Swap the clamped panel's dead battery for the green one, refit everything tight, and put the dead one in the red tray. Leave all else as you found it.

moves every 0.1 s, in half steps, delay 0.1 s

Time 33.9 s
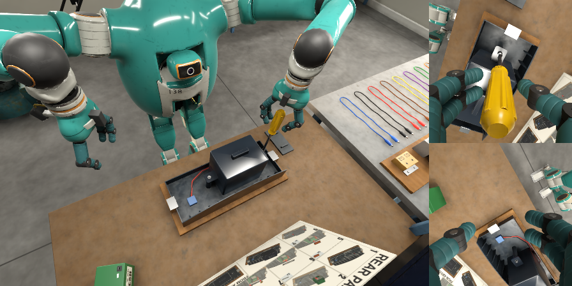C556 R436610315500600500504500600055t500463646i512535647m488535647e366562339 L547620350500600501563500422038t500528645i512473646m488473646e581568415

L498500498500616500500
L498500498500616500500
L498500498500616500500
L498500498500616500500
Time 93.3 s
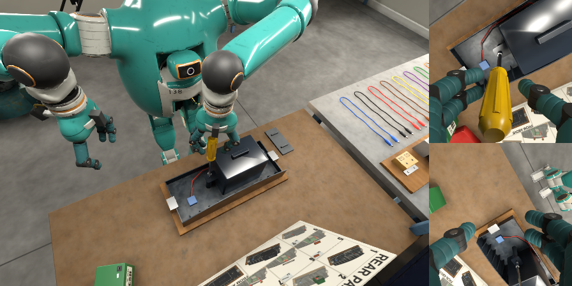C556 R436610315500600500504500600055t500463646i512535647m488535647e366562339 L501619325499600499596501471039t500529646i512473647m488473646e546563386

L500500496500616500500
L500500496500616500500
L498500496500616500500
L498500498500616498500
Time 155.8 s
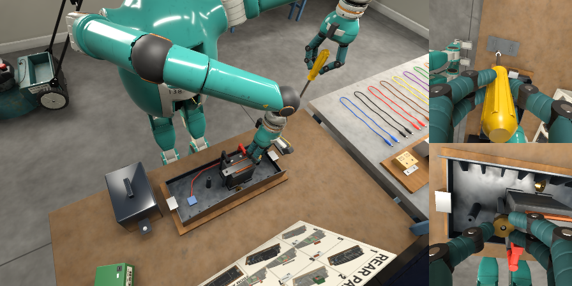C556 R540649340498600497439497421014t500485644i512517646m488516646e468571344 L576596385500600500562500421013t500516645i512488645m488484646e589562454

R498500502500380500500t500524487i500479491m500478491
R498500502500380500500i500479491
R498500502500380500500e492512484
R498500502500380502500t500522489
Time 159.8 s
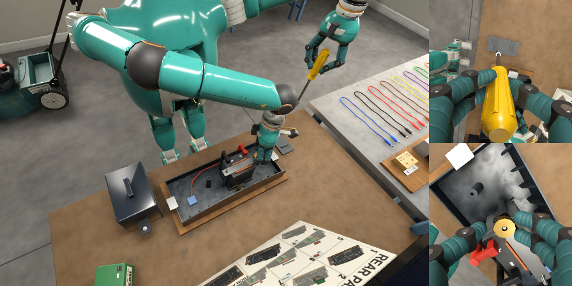C556 R539649340499600498474497403029t500476646i512523646m488523646e467572343 L576596385500600500562500422013t500516645i512488645m488484646e590562453

R502498498498620500500t500504500i500496500m500496500
R500500498500620500500t500505500i500495500m500495500
R500502496500610500500t500505500e508492512
R502500496500570500500t500505500i500495500m500495500
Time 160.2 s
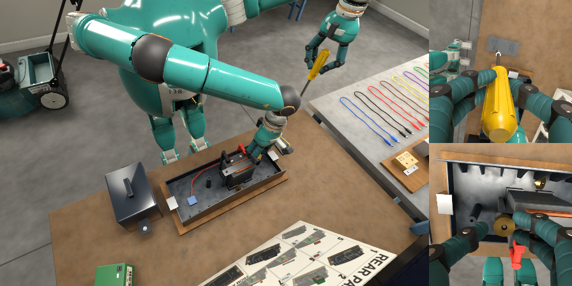C556 R540648340498600499409498459022t500480646i512520647m488519646e469570347 L576596385500600500562500422013t500516645i512488645m488484646e589562454

Rt500504499i500497499m500497499
Rt500514494i500489496m500488496
Rt500517492i500487495m500486494
R500500502500492500500t500513494i500489496m500488496
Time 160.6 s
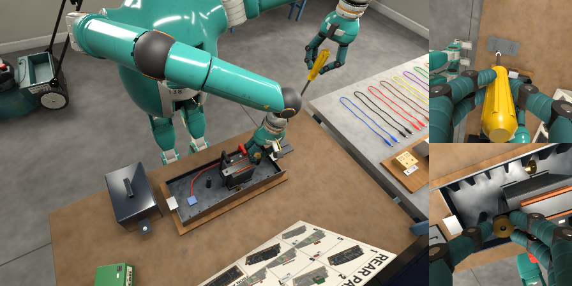C556 R540649339497600499402497479015t500485644i512517646m488517646e470570347 L576596385500600500562500421013t500516645i512488645m488484646e590562453

R500498502500450500500t500514494i500488496m500487496
R498498504500406500500t500515494i500487496
R498498504500386500500m500487495e490504488
R498498504500382500500t500516493i500487495m500486495
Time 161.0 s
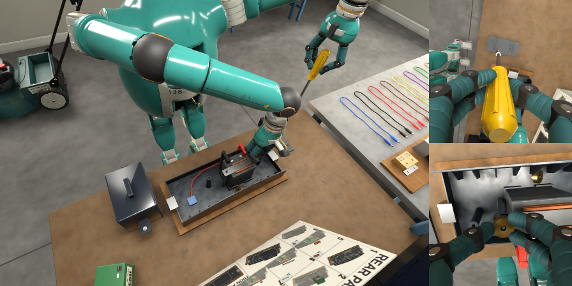C556 R540648339498600498423497437014t500485644i512516646m488516646e468571345 L576596385500600500562500421013t500516645i512488645m488484646e590562454

R498498504500380500500t500517492i500486494
R498498504502380500500m500485494e490510486
R498498502502380502500
R498498502500382500500t500515493i500487495m500486495
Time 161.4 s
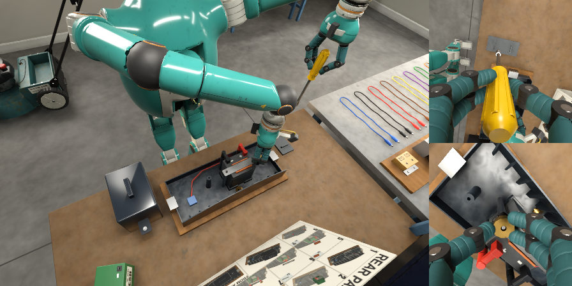C556 R539648340500600497502497400013t500486644i512516646m488516646e466573342 L576596385500600500562500421013t500516645i512488645m488484646e589562454

R498498502500382500500e490510486
R498498502500380500500t500514494i500488496m500487495
R500498500500380500500e492512490
R500498500500380502500t500513494i500489496
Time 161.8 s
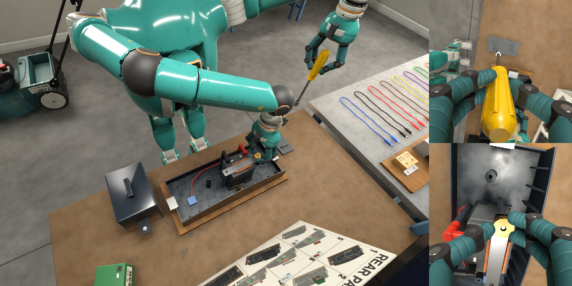C556 R538648339503600498580497439013t500485644i512516646m488516646e463576339 L576596385500600500562500421013t500516645i512488645m488484646e589562454

R500498500500382502500m500488495
R502500500502380502500e498514494
R502498500502380500500t500513495i500490496m500489496
R502498502500382500500
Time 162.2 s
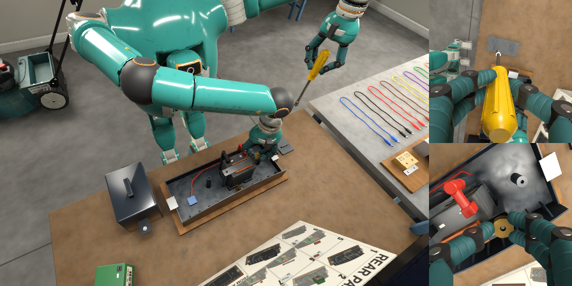C556 R538648339502600501597497525014t500485645i512515646m488516646e463580337 L576596385500600500562500422013t500516645i512488645m488484646e590562453

R502498502500382500500t500514494i500490496m500489496e504512504
R502498502500380502500
R502498502500380502500
R504500502500380500500e508510504
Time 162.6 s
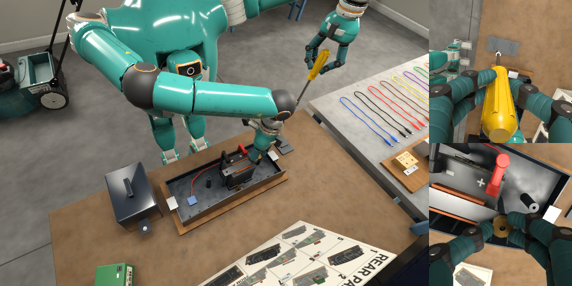C556 R539648338501600502541498591014t500484645i512515646m488516646e464583338 L576596385500600500562500422013t500516645i512488645m488484646e589562454

R504498502500380500500
R504498504500380500500t500510496i500493498m500493498
R504498504500380502500t500504499i500498499m500498499e510506508
R504498504500396502500t500499500i500501500m500501500
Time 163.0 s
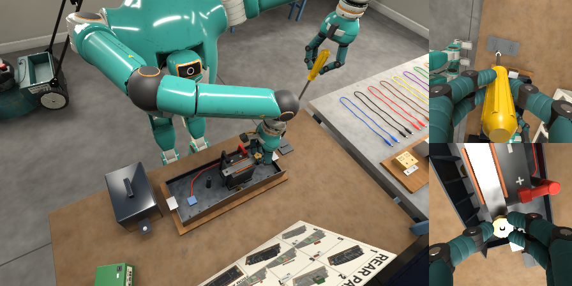C556 R539648338499600502454498589014t500484645i512515646m488516646e465585339 L576596385500600500562500422013t500516645i512488645m488484646e589562454

R502500504500480500500t500498500i500502500m500502500
R498500502500570498500t500497500i500503500m500503500e494494496
R496500500500612498500t500496500i500503500m500504500
R496500500500618500500t500495500i500505500m500504500e494488494
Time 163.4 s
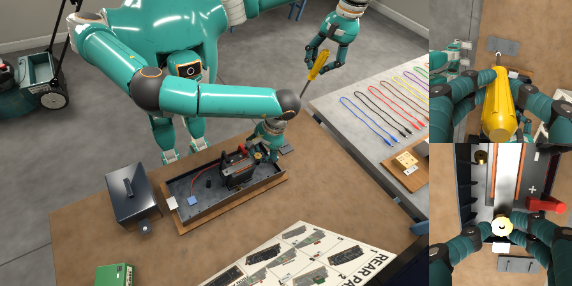C556 R539648339499600502459498591020t500481645i512519646m488518646e465584339 L576596385500600500562500422013t500516645i512488645m488484646e589561454

R496502500500620500500t500495500i500503500m500503500
R496500500500620500500
R498498500500618500500t500499500i500501500e494486498
R498500502500618500500m500501500
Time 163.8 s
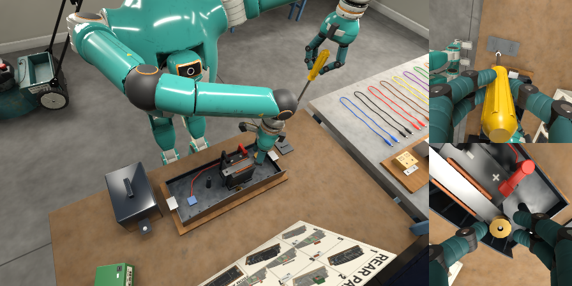C556 R539648339501600502546498589029t500476646i512522646m488522646e464582337 L576596385500600500562500422013t500516645i512488645m488484646e590562454

R498498502500620498500e494484500
R498500502500620498500
R500500504502620498500e500482504
R500502504502618500500
